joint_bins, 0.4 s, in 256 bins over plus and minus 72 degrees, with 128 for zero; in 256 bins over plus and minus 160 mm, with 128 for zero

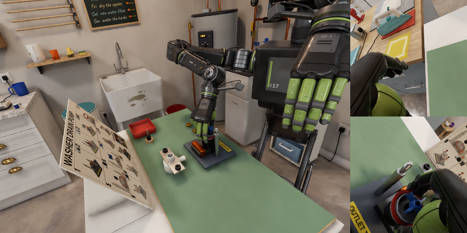R joints 117 55 -117 131 62 -64 78, 437 -174 87, 1 1 -100, 99 12 1, 42, tips 15 18 124, 23 78 125, 6 72 125, -10 40 61, -21 39 55. L joints 101 24 -59 90 65 -108 55, 526 94 304, 0 0 -100, -100 0 0, 96, tips 15 12 123, 21 -106 124, 4 -106 125, -13 -107 122, -28 -104 102. Torso joints 404. Base. Camera 911 131 496, -62 -61 -49, -64 76 -12

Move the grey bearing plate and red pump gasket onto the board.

129 128 129 128 130 128 127 71 128 129 128 128 128 128 128 128 128 128 128 125 127 129 126 128 128 128 128 128 128 128 255 128 128 128 128 128 128 128 128 128 128 128 128 128 128 128 128 128 128 128
